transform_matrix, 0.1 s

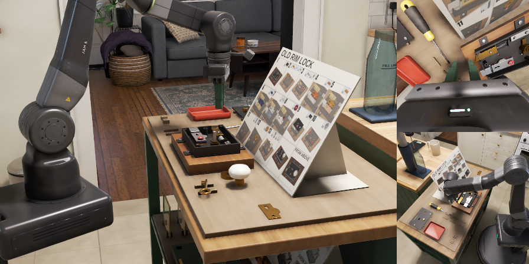R 540 -116 123, 0 0 -100, -73 -68 0, 25. Base. Camera -429 -1302 542, 57 76 -31, 80 -61 -2
matrix: 0.680 -0.733 0.005 0.540 -0.733 -0.680 0.000 -0.116 0.004 -0.003 -1.000 0.123; gripper: 0.025
base: 0.000 0.000 0.000

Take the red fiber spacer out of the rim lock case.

matrix: 0.420 -0.907 -0.005 0.499 -0.907 -0.420 -0.002 -0.140 0.000 0.005 -1.000 0.123
